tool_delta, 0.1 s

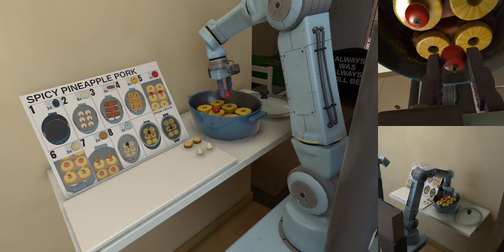R 89 292 787, 11 98 -14, 79 0 62, 26. Camera 432, -5 46 89, 99 11 0

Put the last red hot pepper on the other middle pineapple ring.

R519528497500500500498
